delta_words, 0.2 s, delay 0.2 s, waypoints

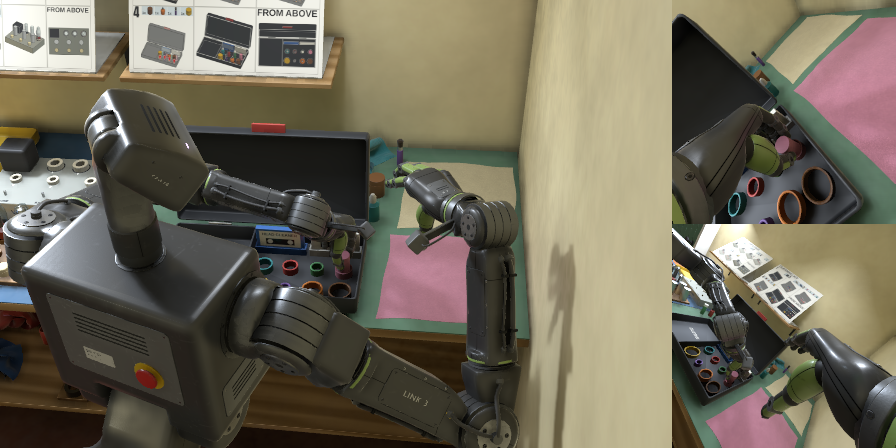R 86 842 1057, -25 83 49, -38 -55 74, 96, tips 15 -12 123, 21 106 124, 4 106 125, -13 107 122, -28 104 102. L -28 1086 1220, 3 100 3, -34 4 -94, 19, tips 16 -30 124, 21 -65 125, 4 -63 125, -12 -60 122, -28 -62 109. Base. Camera 1953, -2 63 77, 100 4 0

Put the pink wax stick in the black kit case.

R right 0 tipaway 0 L down 1 open 2t500502500i500498500m500498500r500498500l500498500 B500500500
